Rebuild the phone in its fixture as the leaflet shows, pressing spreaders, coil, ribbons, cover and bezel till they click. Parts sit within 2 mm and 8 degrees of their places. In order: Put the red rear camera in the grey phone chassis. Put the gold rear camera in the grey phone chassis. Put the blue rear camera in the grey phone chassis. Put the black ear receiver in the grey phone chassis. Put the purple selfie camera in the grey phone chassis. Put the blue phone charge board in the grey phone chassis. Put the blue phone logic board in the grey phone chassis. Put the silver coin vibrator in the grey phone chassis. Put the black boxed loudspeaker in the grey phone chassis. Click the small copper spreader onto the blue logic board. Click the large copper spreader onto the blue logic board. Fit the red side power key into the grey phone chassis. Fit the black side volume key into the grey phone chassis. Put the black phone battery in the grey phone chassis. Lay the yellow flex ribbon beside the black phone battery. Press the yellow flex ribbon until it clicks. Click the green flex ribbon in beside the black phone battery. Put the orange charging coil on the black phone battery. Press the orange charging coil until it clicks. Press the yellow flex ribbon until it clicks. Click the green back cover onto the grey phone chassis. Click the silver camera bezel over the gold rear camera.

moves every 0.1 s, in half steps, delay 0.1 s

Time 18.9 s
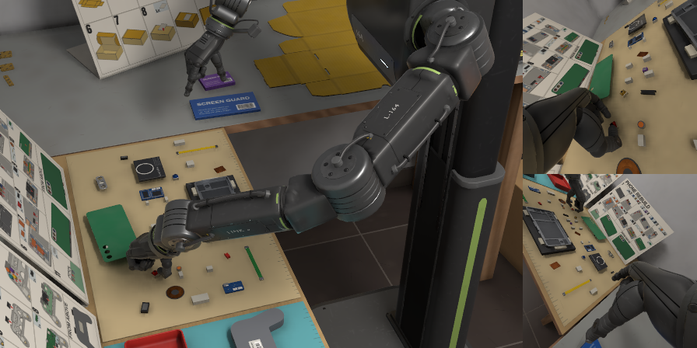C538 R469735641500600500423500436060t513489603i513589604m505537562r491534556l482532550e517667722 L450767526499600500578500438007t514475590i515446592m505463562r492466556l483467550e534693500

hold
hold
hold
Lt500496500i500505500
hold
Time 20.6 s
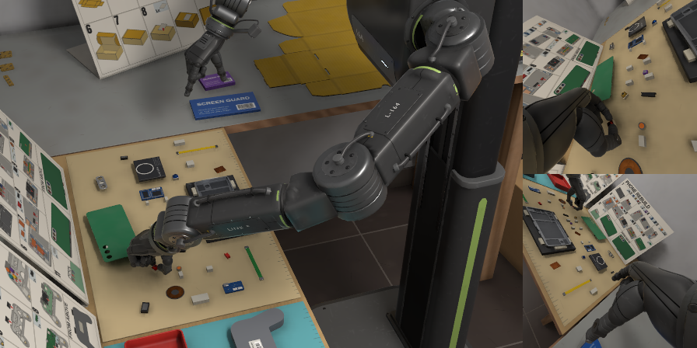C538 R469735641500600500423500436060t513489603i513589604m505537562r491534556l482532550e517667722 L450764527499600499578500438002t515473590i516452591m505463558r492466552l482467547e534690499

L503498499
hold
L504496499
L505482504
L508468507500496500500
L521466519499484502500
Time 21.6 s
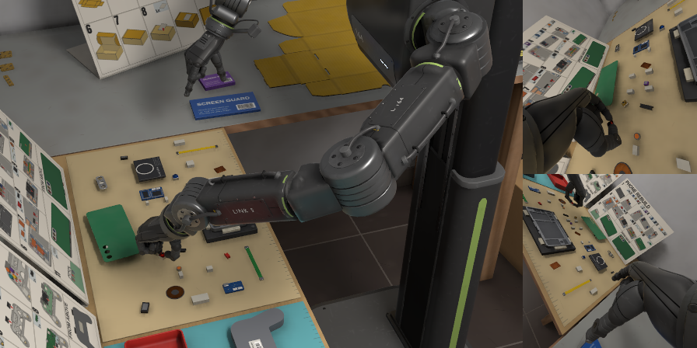C538 R469735641500600500423500436060t513489603i513589604m505537562r491534556l482532550e517667722 L455759532497600498588501452002t515473590i516452591m505463558r492466552l482467547e538683492

L547498552501450509500
L545496550501450511500
L543496549501450511500
L546496548501450511500
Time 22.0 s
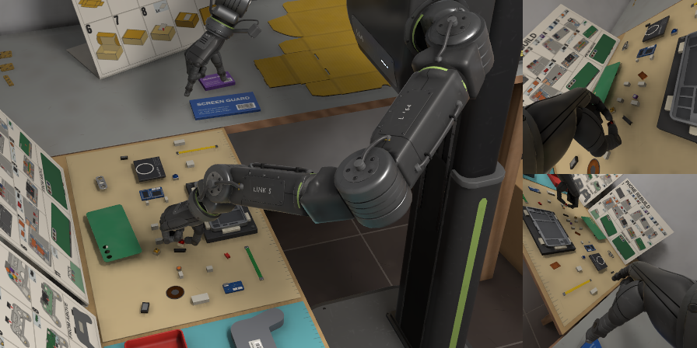C538 R469735641500600500423500436060t513489603i513589604m505537562r491534556l482532550e517667722 L463759541494600497597505477002t515473590i516452591m505463558r492466552l482467547e544691492

L546498548499450510500
L548498548499450510500e501550530
L548498548500450508500
L548500548500452508500
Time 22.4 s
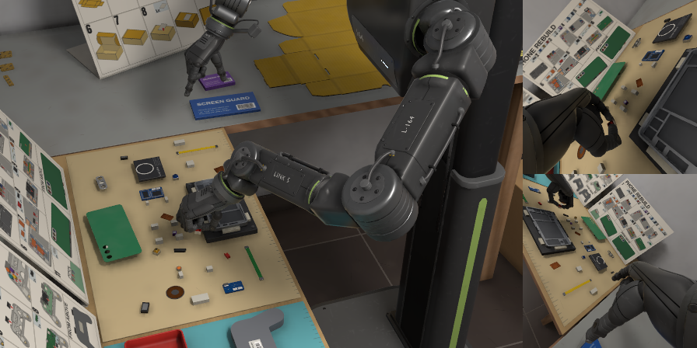C538 R469735641500600500423500436060t513489603i513589604m505537562r491534556l482532550e517667721 L471759549490599495599511506002t515473590i516453591m505463558r492466552l482467547e545700496

L543504545500456506500
L532510533499468504500
L519516521
L510518507
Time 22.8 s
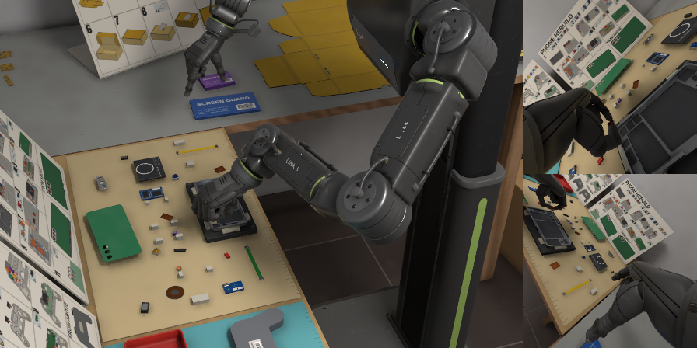C538 R469735642500600500423500436060t513489603i513589604m505537562r491534556l482532550e517667721 L477760555488599492595514528002t515473590i516453591m505463558r492466552l482467547e544707502

L506516502
hold
hold
hold
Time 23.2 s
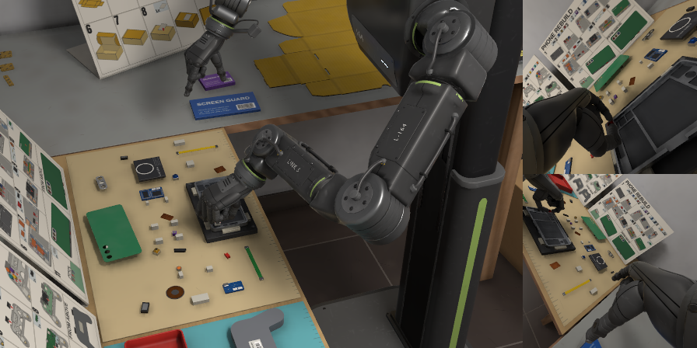C538 R469735641500600500423500436060t513489603i513589604m505537562r491534556l482532550e517667721 L477762556488599492595514530002t515473590i516452591m505463558r492466552l482467547e544708503

hold
L501504498501500503500
L499508497t499498499l500499499
hold
hold
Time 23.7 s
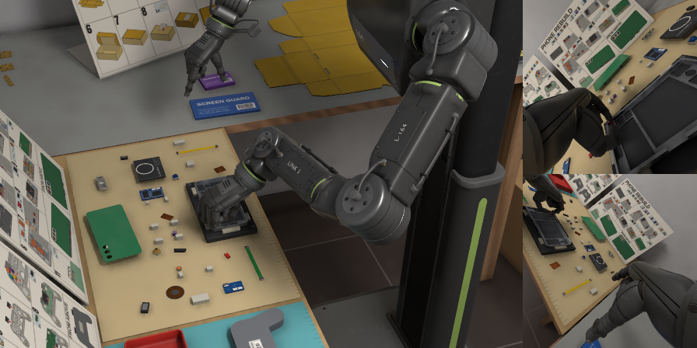C538 R469735642500600500423500436060t513489603i513589604m505537562r491534556l482532550e517667721 L477763556487599492594514530002t514473590i516452591m505463558r492466551l482466547e544708503

L503500503
L505498504
L505498504
hold
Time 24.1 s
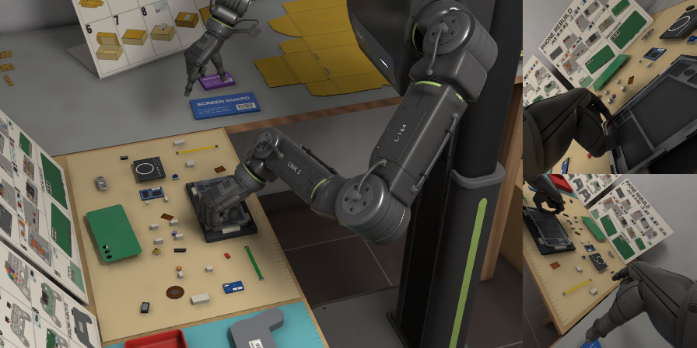C538 R469735642500600500423500436060t513489603i513589604m505537562r491534556l482532550e517667721 L477764556487599492594515530002t514473590i516452591m505463558r492465551l482466546e544709503

Lt500499500i500501500
L502498501t500501500i500499500
Lt500502500i500498500
hold
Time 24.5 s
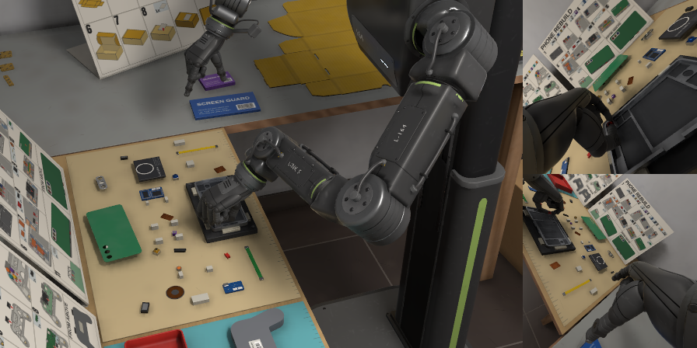C538 R469735642500600500423500436060t513489603i513589604m505537562r491534556l482532550e517667721 L477763557487599492594515530003t514474590i516452592m505463558r492465551l482466546e544709503

Lt501500500i499497500m500500502r500500502l500500501
L503498499t500499500m500500503l500501502
L503490499m500500502
L503482497501500498500t500499500m500500502r500500502l501501502
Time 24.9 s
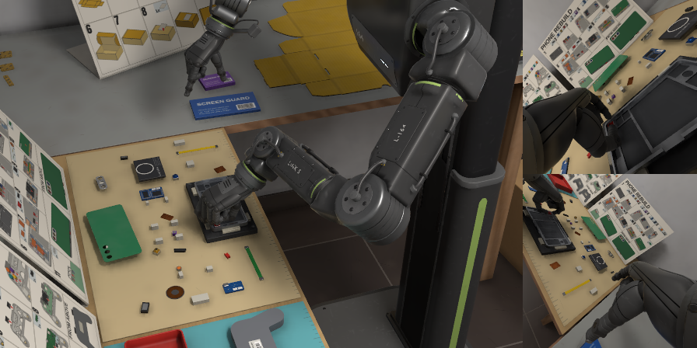C538 R469735642500600500423500436060t513489603i513589604m505537562r491534556l482532550e517667721 L477763557487599492594515530005t514474590i515449592m505464561r492466553l482467548e544709503

L504472493505500491500e492478487
L504466489510500482500l500500501
L504466487513500479500r500501501l500500501
L504470487512500481500
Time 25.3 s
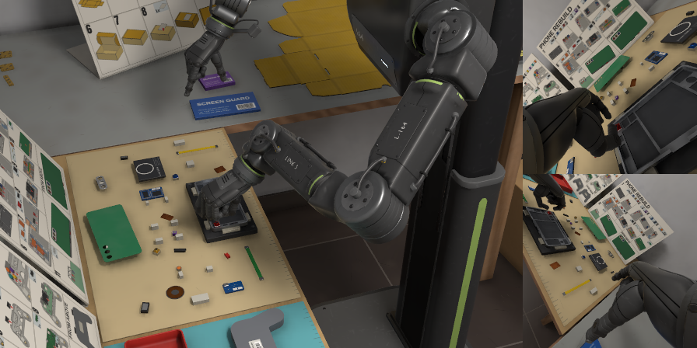C538 R469735642500600500423500436060t513489603i513589604m505537562r491534556l482532550e517667721 L478758556495600496595506530004t514473590i515448592m505464562r492466555l482467550e543705501

hold
hold
hold
hold
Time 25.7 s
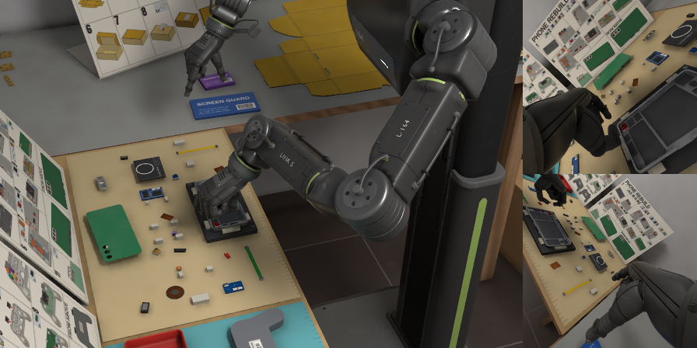C538 R469735642500600500423500436060t513489603i513589604m505537562r491534556l482532550e517667721 L478756555500600500595500530004t514473590i515448592m505464562r492467555l482467550e543703499

L503498499
hold
L495498494500504500500t500502500i500498500
L483500488500512500500
L464500480500522500500
L448502471500534500500
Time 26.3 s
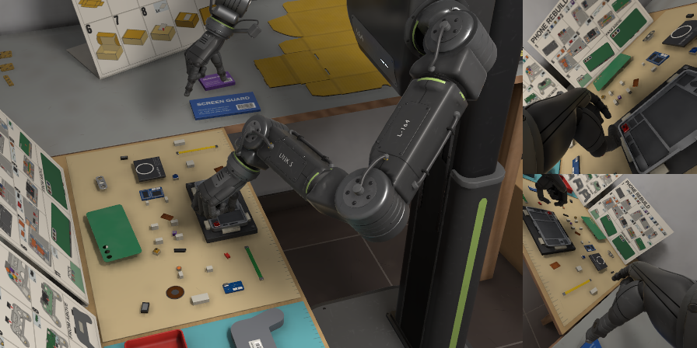C538 R469735642500600500423500436060t513489603i513589604m505537562r491534556l482532550e517667721 L477756554500600500596500526006t514474590i515447592m505464562r492467555l482467550e543702498

L437502466500542500500
L432504462500546500500
L430504461502548501500
L429506459502548501500e473462498
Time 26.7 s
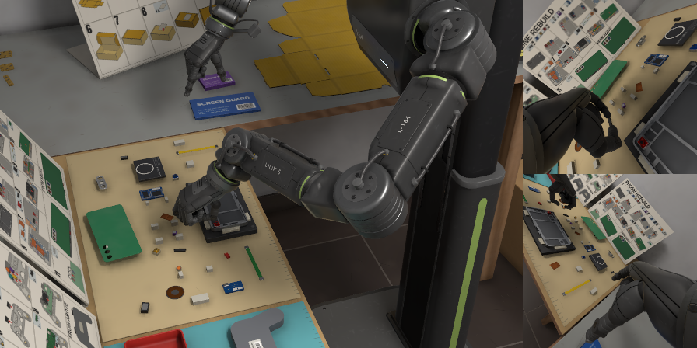C538 R469735641500600500423500436060t513489603i513589604m505537562r491534556l482532550e517667721 L466757548501600499600499504007t514475590i515446592m505464562r492467555l482467550e541697497

L427504460501548503500e465460504
L427502460501546503500
L433504466501540503500
L448512473501530503500
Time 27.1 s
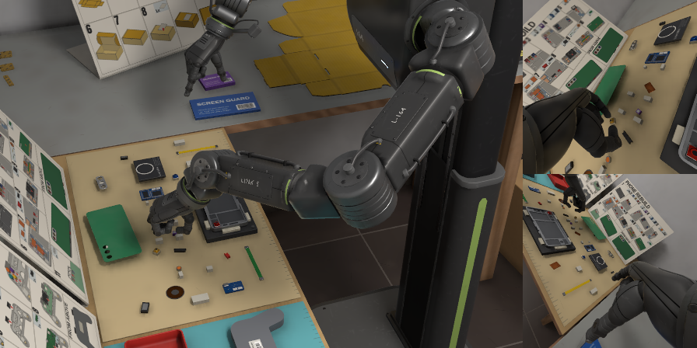C538 R469735641500600500423500436060t513489603i513589604m505537562r492534556l482532550e517667722 L454758542501600500597499476007t514475590i515446592m505464562r492467555l482467550e535691498

L467514484499520502500
hold
L497504497499504502500
L501500498
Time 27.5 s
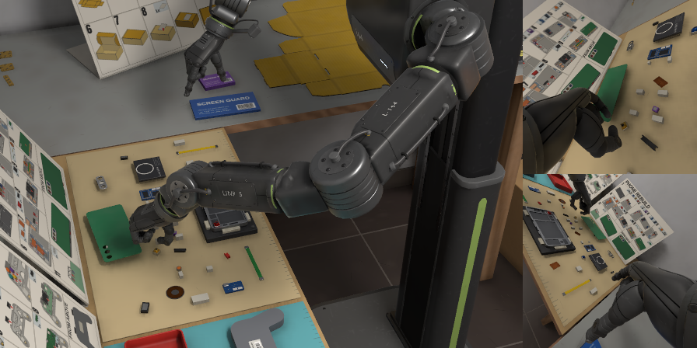C538 R469735641500600500423500436060t513489603i513589604m505537562r491534556l482532550e517667722 L448760540501600500594499465007t514475590i515446592m505464562r492467555l482467550e532690500

hold
hold
L505510504500506500500
L508520509499512502500
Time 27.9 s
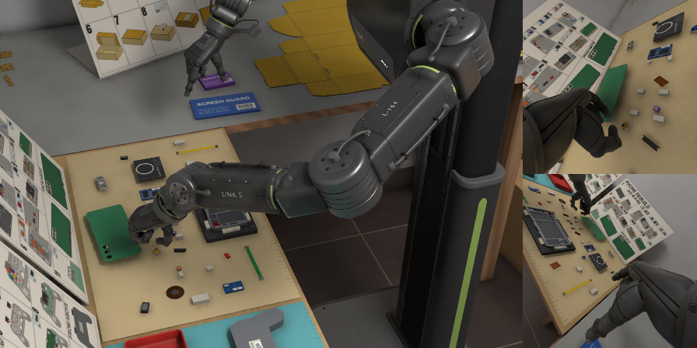C538 R469735641500600500423500436060t513489603i513589604m505537562r491534556l482532550e517667722 L448761539500600500594500465007t514475590i515446592m505464562r492467555l482467550e532690500

L509530511500516500500
L509534511500516500500
L508530509
L506524506
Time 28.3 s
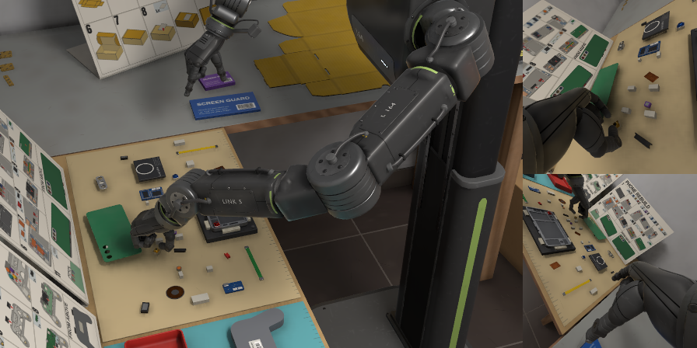C538 R469735641500600500423500436060t513489603i513589604m505537562r491534556l482532550e517667722 L449766541500600499590500457007t514475590i515446592m505464562r492467555l482467550e532693502

L504514501
hold
hold
hold
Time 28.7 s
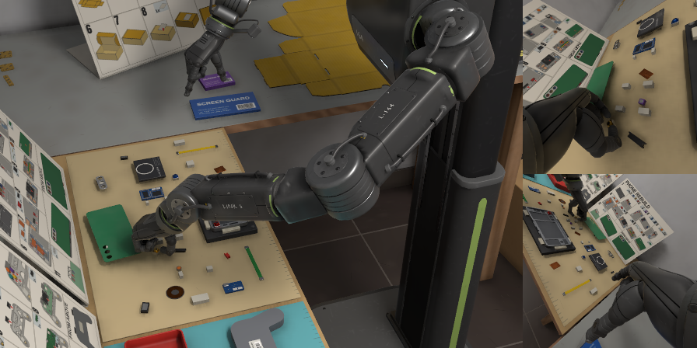C538 R469735641500600500423500436060t513489603i513589604m505537562r491534556l482532550e517667722 L449768542500600499590499456007t514475590i515446592m505464562r492467555l482467550e532694503

Lt500498500i500503500
Lt500495500i500505500
Li500505500
Li500505500
Lt500502500i500501499
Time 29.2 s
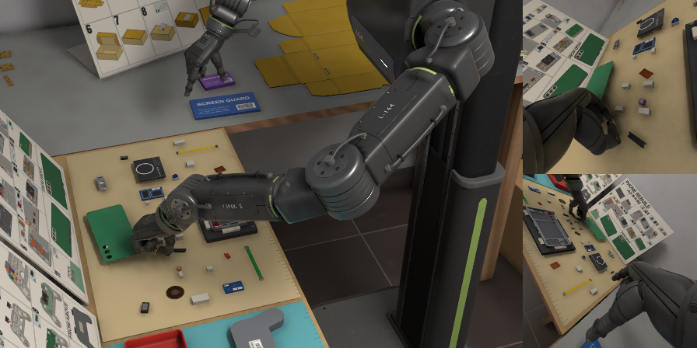C538 R469735642500600500423500436060t513489603i513589604m505537562r491534556l482532550e517667722 L449768542500600499590500456001t514471591i515451592m505464562r492467555l482467550e532694503

Lt501500499i501502498m500500499r500499499l500500499
L503498499m500500498r500500498l500500498
L503492499t500498499i500503499m500500498r500500498
L504484499m500500498r500500498l501499498
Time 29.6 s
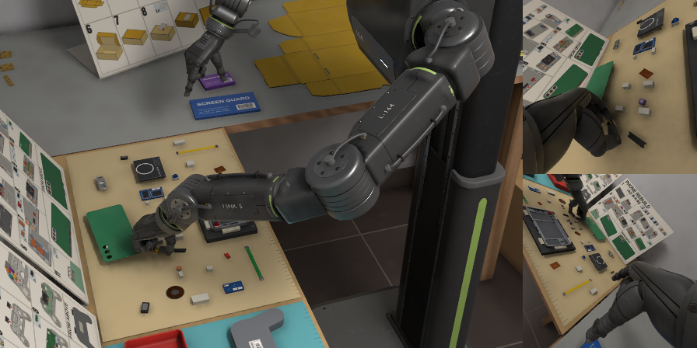C538 R469735641500600500423500436060t513489603i513589604m505537562r491534556l482532550e517667722 L449768542500600499590499456002t515472590i516452591m506464560r492466554l482467549e532694503

L504478499i500502500m500500498
L502478501r500499499l500499499
L502484501
L502490501i500503499
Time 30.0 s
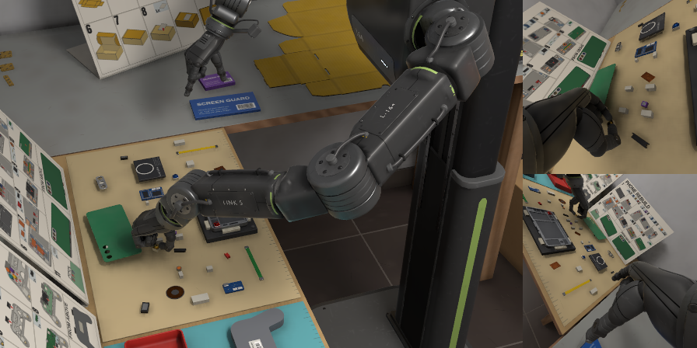C538 R469735641500600500423500436060t513489603i513589604m505537562r491534556l482532550e517667722 L449765541500600499590500456002t514472590i515452592m506464559r492466552l482466547e532692502

hold
hold
hold
L504484501
L508470502501498503500
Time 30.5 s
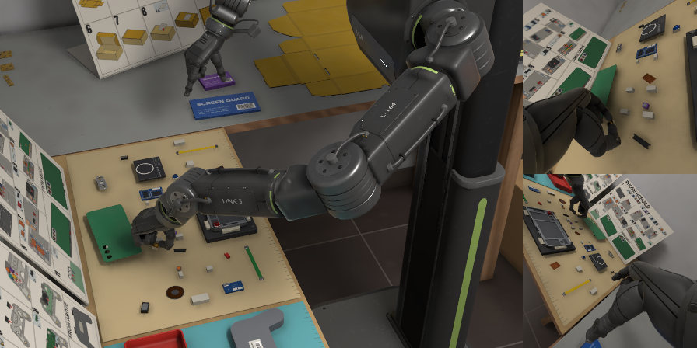C538 R469735641500600500423500436060t513489603i513589604m505537562r491534556l482532550e517667722 L449764542500600499590499456002t514473590i515452592m506464558r492465552l482466547e532692501

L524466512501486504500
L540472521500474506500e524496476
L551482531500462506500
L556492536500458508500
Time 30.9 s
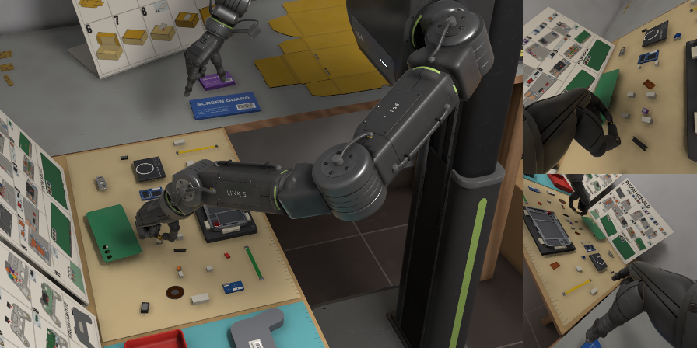C538 R469735641500600500423500436060t513489603i513589604m505537562r491534556l482532550e517667722 L453760544498600499593501465002t514473590i515452592m506464558r492465552l482466547e536691498

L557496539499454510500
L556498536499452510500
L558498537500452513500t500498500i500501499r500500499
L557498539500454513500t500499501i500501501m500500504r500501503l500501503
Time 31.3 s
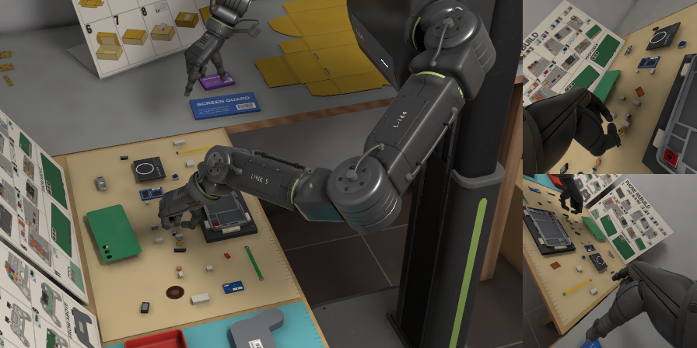C538 R469735642500600500423500436060t513489603i513589604m505537562r491534556l482532550e517667721 L462759550494600498599506490000t514471589i516454591m506464558r492465552l482466547e541699498

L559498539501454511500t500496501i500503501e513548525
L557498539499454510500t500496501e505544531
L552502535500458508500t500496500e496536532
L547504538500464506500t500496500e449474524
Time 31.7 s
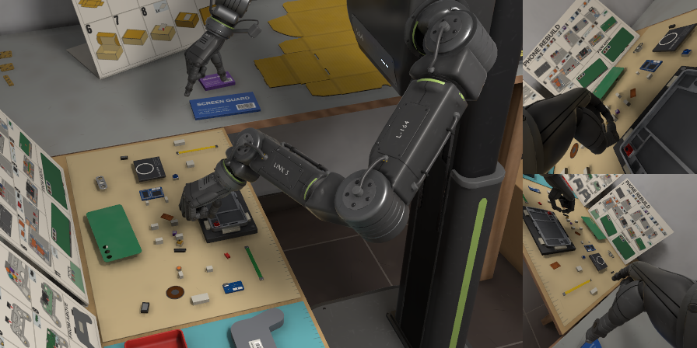C538 R469735641500600500423500436060t513489603i513589604m505537562r491534556l482532550e517667721 L471759556488599495598513516000t514467591i516456592m506464562r492466555l482467550e543706502

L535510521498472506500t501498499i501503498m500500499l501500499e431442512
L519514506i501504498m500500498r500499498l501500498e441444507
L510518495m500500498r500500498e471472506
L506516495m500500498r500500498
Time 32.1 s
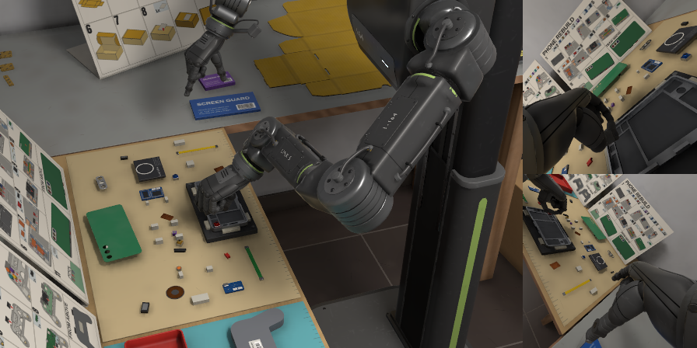C538 R469735642500600500423500436060t513489603i513589604m505537562r491534556l482532551e516667721 L476761560485599493594516530000t515466591i516457592m506464561r492466554l483467549e535700504

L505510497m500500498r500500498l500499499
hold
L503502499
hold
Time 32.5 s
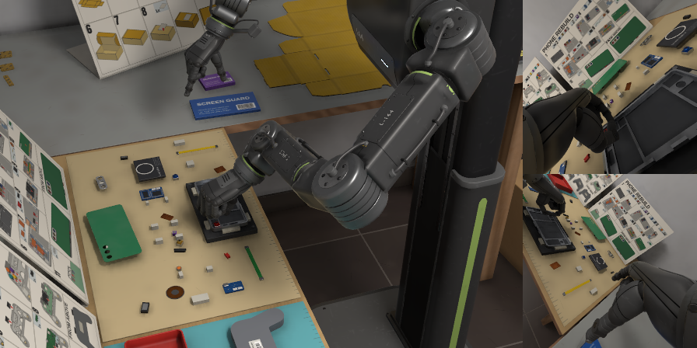C538 R469735642500600500423500436060t513489603i513589604m505537562r491534556l482532550e517667721 L476762560486599493594516530000t515467591i516458592m506464559r492466552l482466547e535700504

hold
hold
L503488499t500498499i500502499
L503478499t500502499i500497499m500500501r500500501
L502470501t500507500i499490500m500500502r500500502l500500501e478464495
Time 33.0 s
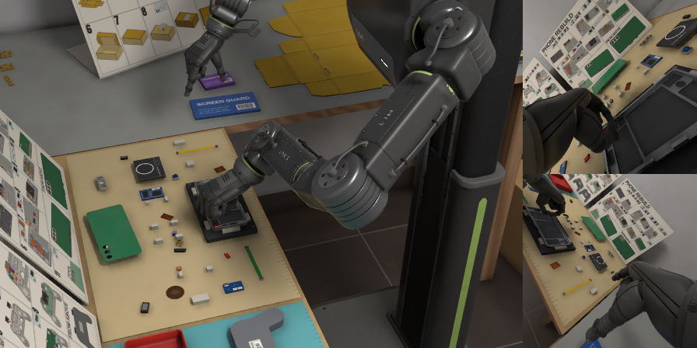C538 R469735642500600500423500436060t513489603i513589604m505537562r491534556l482532550e517667721 L476761560486599493594516530000t515467590i516457592m506464559r492466552l482466547e535699504

L500468500t499510500i498487500m500501503r500501502e463440497
L501468498m499500503r500500502l500500501e459430498
L501470498t500504500l500500501e466440500
L501478498m500499501r500500501e479460500
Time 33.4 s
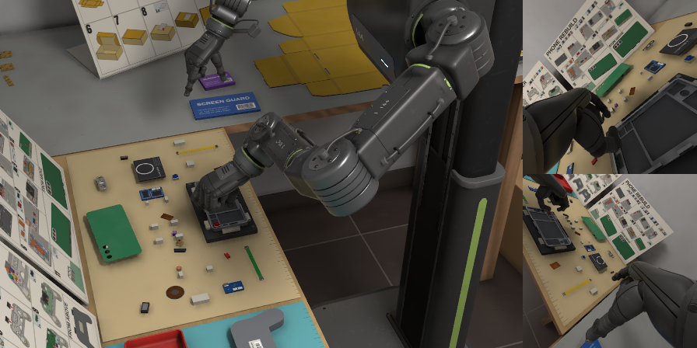C538 R469735642500600500423500436060t513489603i513589604m505537562r491534556l482532550e517667721 L476756560485599493594516530009t514476590i514444592m505464562r492466554l482466549e529690503

hold
L503494499l500501501
hold
hold
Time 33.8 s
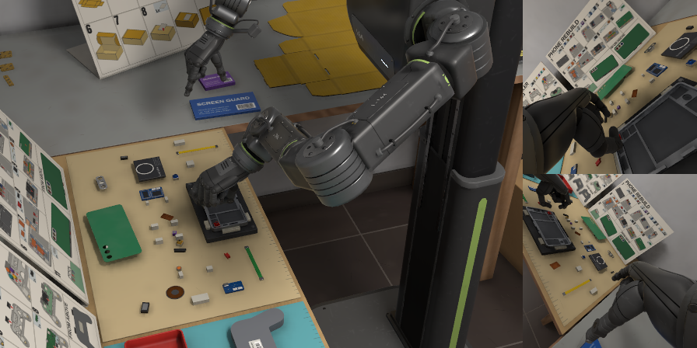C538 R469735642500600500423500436060t513489603i513589604m505537562r491534556l482532550e517667721 L476755560486599493594516530010t515477590i514444592m505463563r492467555l482467550e528687503

L494500492501508498500t500498500i500503500
L486502485502518494500t500498499i500503499m500500499
L475506473502528492500t500498500i500502500m499500500
L468508467503536490500i500502499m500500499
L463508463501540490500t500499500m500500498r499499499l500500499
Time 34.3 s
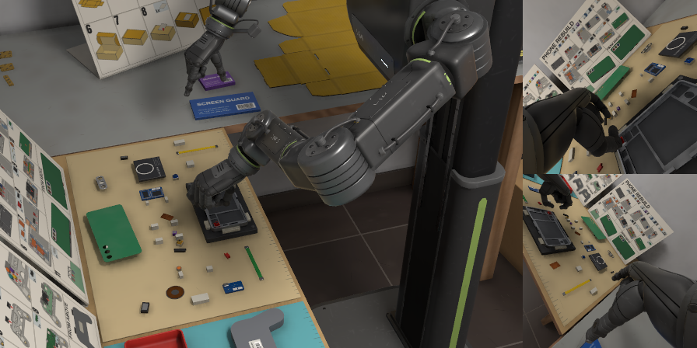C538 R469735642500600500423500436060t513489603i513589604m505537562r491534556l482532550e517667721 L473756558488599495597512520007t515475590i515446592m505464562r492467555l482467550e530684500

L461506463501542490500t500501500i500501500m500500501r499500500l501500500e507460479
L459506462503542490500t500501500i500499500m500500501r500500501l500500501e500458485
L459506462504542489500t500500501l500500501
L459504462504542489500t500499500
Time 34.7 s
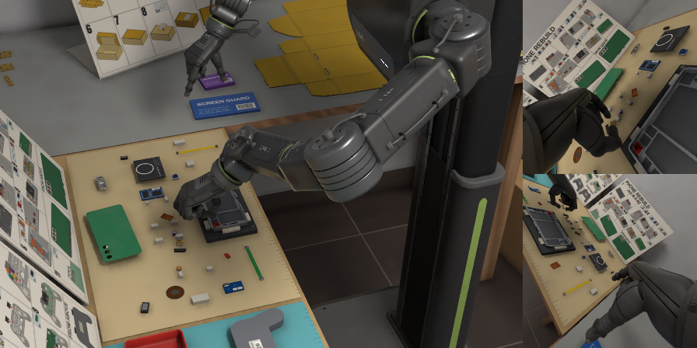C538 R469735641500600500423500436060t513489603i513589604m505537562r491534556l482532551e517667722 L466757552494600497600506497007t515475590i515447591m505464562r492466555l482467550e530677497

L461504465503540490500
L467510471502532492500
L477518480501522496500
L489514488501512498500
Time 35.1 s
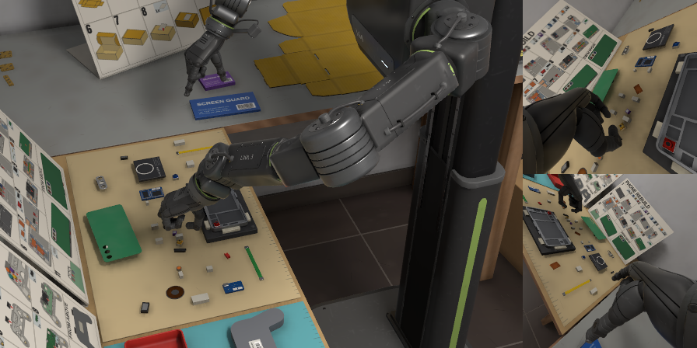C538 R469735641500600500423500436060t513489603i513589604m505537562r491534556l482532550e517667722 L460759546500600499597500475006t515474590i515446591m505464562r492466556l482467550e528672498

hold
hold
L503500499
hold
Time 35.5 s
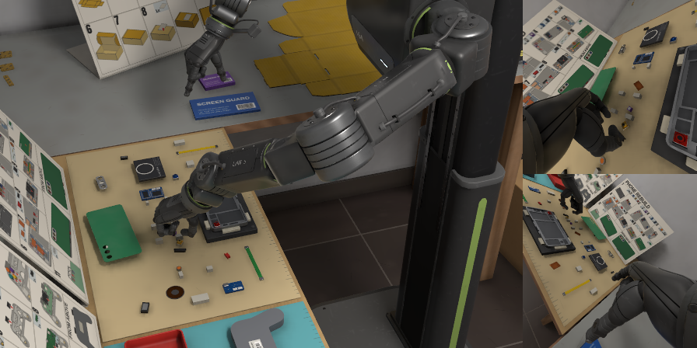C538 R469735641500600500423500436060t513489603i513589604m505537562r491534556l482532550e517667722 L459761545500600500596500472006t515474590i515446591m505464562r492466556l482467550e527672499

hold
L503510505500498500500
L505522512500494500500
L506532514
L507534513502494501500
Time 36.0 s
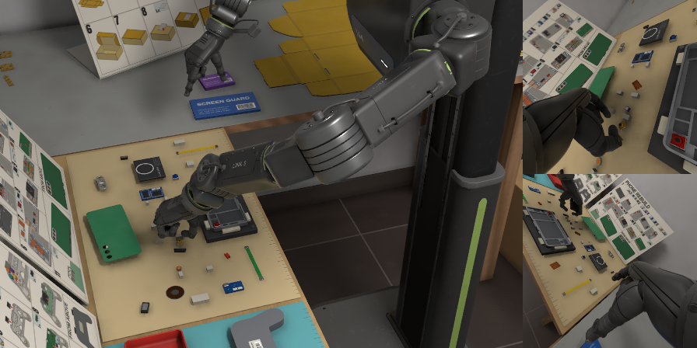C538 R469735641500600500423500436060t513489603i513589604m505537562r491534556l482532550e517667722 L459763547500600500597500474006t515474590i515446591m505464562r492466556l482467550e527675500

L506530508
L505524506
L501514503499498502500
hold
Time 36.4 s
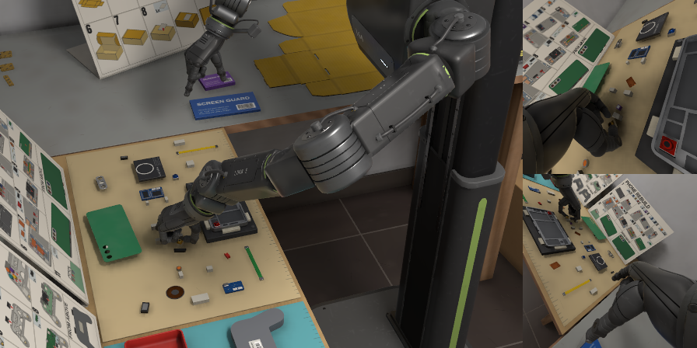C538 R469735641500600500423500436060t513489603i513589604m505537562r491534556l482532550e517667722 L460768548500600500597500476006t515474590i515446591m505464562r492466556l482467550e527679501

hold
hold
hold
Lt500498500i500502500
Lt500496500i500504500
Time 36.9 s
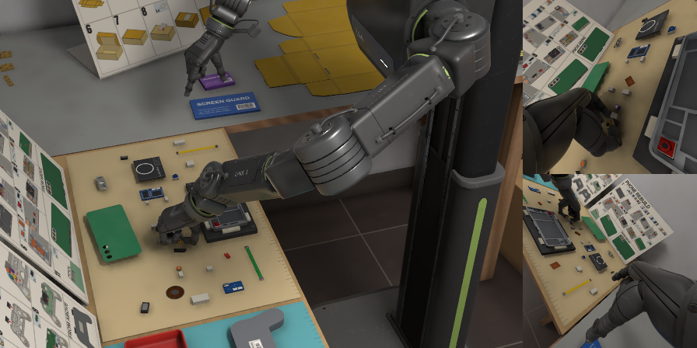C538 R469735642500600500423500436060t513489603i513589604m505537562r491534556l482532550e517667722 L460768548500600500597500476006t515474590i515447591m505464562r492466556l482467550e527680501

hold
Lt500497500i501504500
Lt500498500i500499500
Lt500502500i500501500
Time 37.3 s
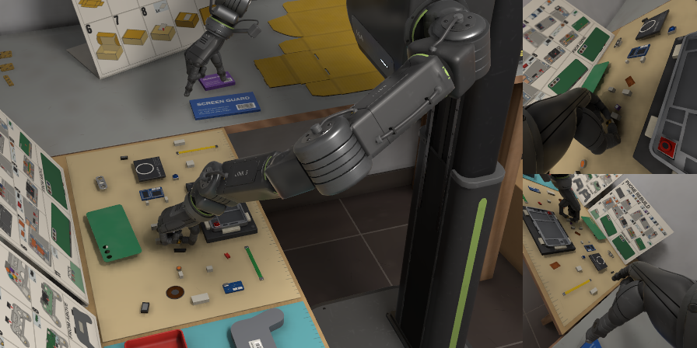C538 R469735642500600500423500436060t513489603i513589604m505537562r491534556l482532550e517667722 L459768548500600500597500476001t515470591i515449592m505464562r492466556l482467550e527680501

Lt500501499i500502499m500500499r500500499l500500499
Lm500500498r500500498l500500498
L503498499t500499499i500503499m500500498r500500498
L504492499m500500498r500500498l501500498
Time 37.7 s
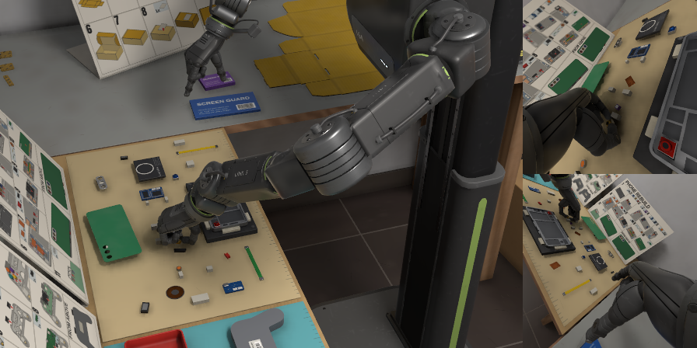C538 R469735641500600500423500436060t513489603i513589604m505537562r491534556l482532550e517667722 L459768548500600500597500476002t515471590i515450591m505464560r492466554l482467549e527680501

L504484499m500500498l501499498
L504478501r500499498
L502478501
L503484499t500498500
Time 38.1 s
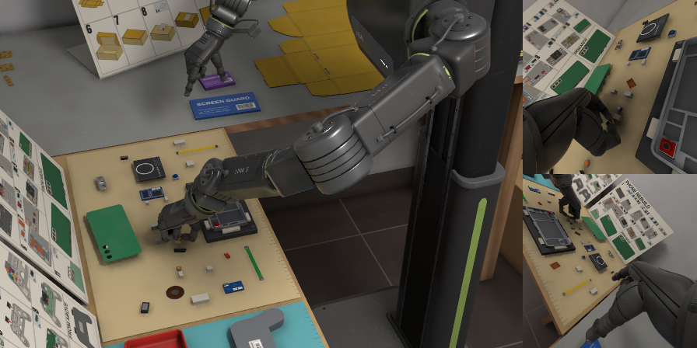C538 R469735642500600500423500436060t513489603i513589604m505537562r491534556l482532550e517667722 L460766548500600500597500476001t515472590i515451591m505464558r492466552l483466547e527678500

L503492499
hold
hold
L504484501e496484501
